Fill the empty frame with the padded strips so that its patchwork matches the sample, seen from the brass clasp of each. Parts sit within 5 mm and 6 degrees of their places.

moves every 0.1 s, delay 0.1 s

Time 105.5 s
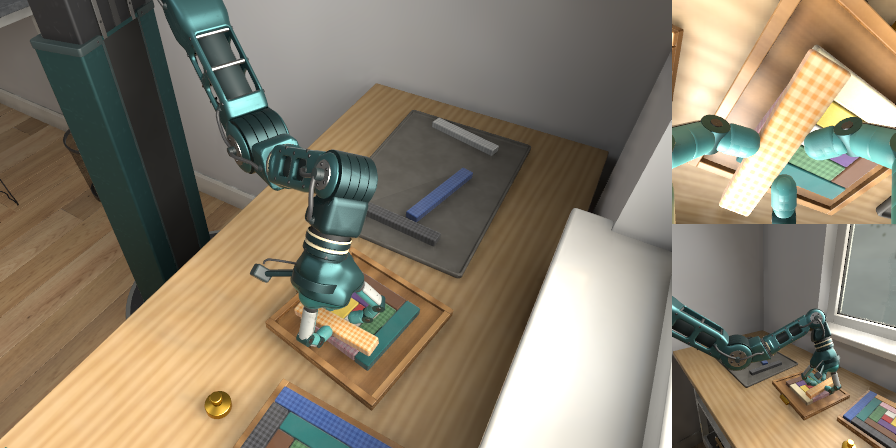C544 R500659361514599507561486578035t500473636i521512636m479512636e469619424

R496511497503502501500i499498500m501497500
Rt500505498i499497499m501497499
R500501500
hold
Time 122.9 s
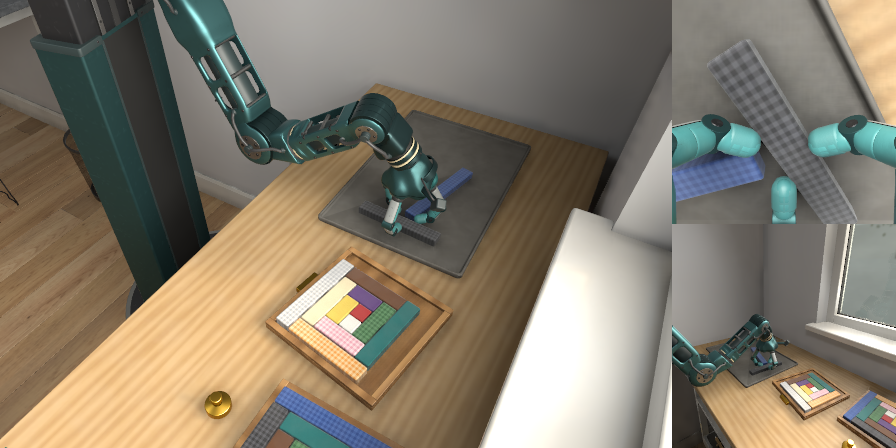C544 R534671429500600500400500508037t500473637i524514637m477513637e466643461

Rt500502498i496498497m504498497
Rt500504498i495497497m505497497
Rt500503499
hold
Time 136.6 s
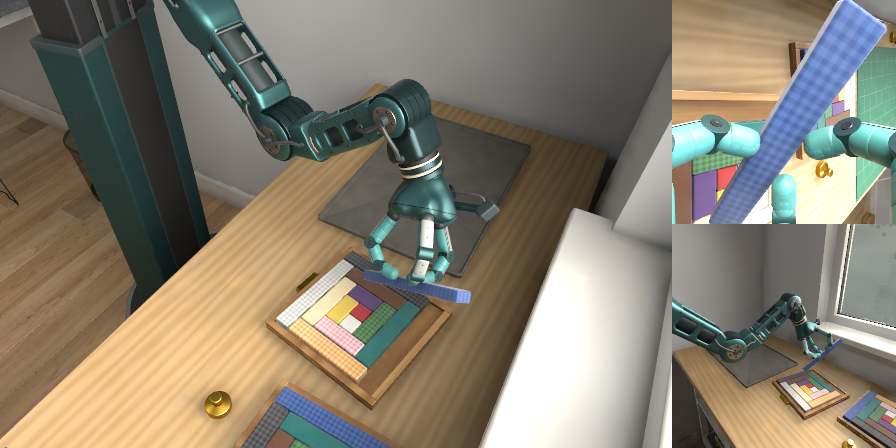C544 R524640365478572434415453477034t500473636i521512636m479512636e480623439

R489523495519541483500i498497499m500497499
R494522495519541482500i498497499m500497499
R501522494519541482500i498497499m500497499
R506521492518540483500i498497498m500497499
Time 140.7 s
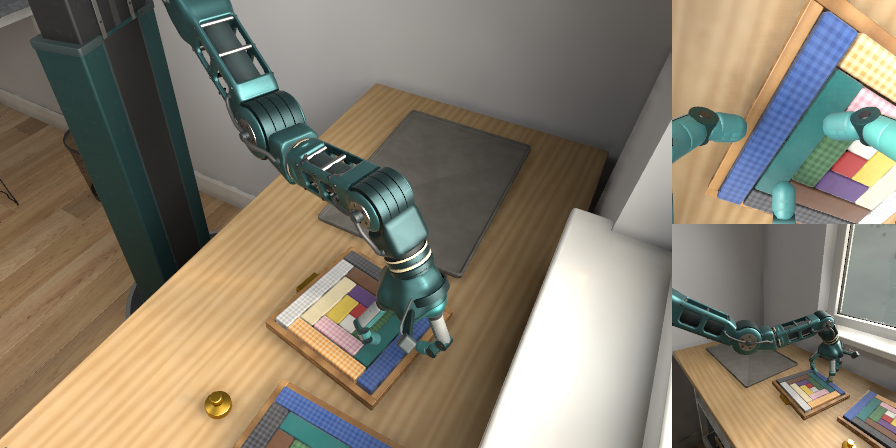C544 R524660360497600502425496566067t500458648i536521648m464521648e476610422

R491468494485501487500
R490460491487501489500
R490458489489500492500t500499500
R491462489492500494500
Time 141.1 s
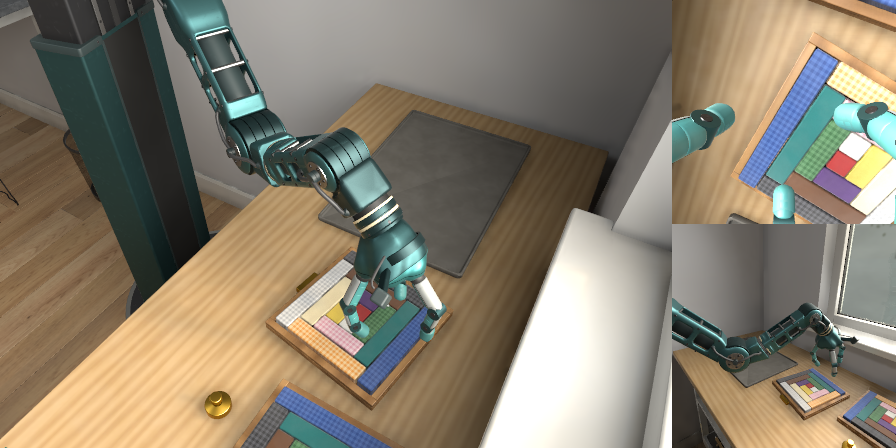C544 R521645356514597480427524564083t500451652i543525652m457525652e468623428

R493471492495500495500
R495481495496500496500
R498490498
hold
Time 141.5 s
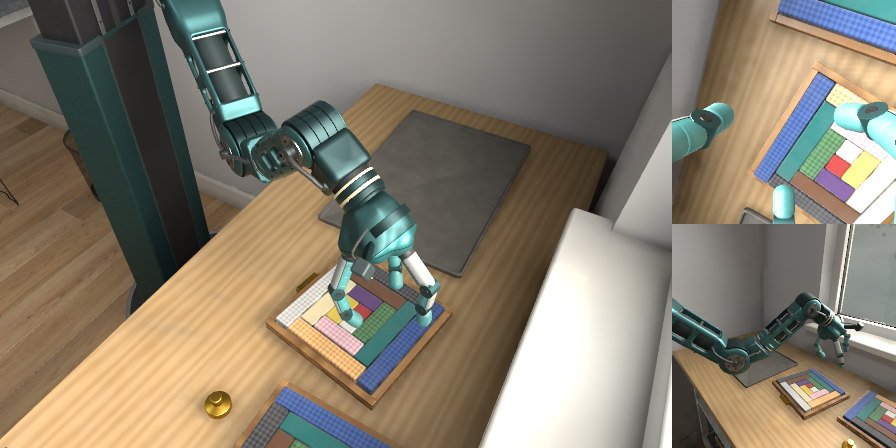C544 R518634353521594473429534562084t500450653i543525652m457525652e466623426

hold
hold
R500500500
hold
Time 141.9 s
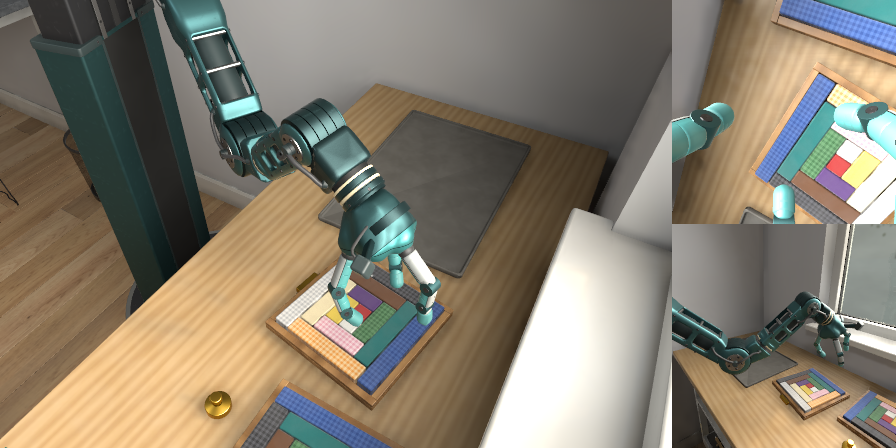C544 R518633353521594473429533562084t500450653i543525652m457525652e466623426

hold
hold
hold
hold
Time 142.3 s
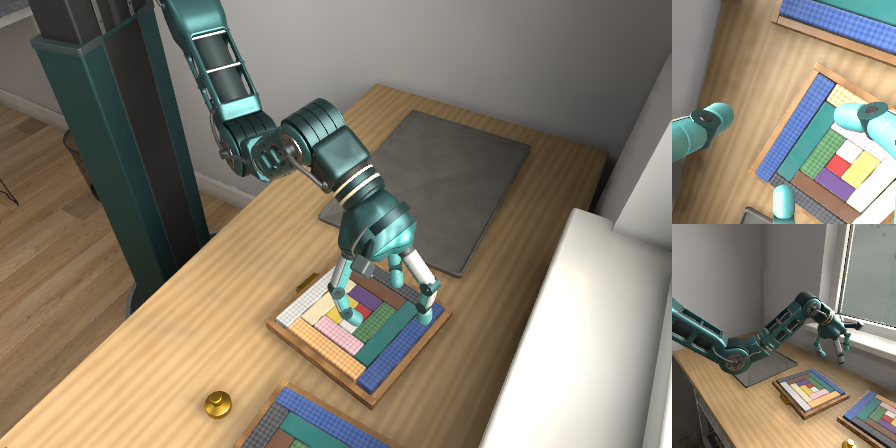C544 R518633353521594473429533562084t500450653i543525652m457525652e466623426

done
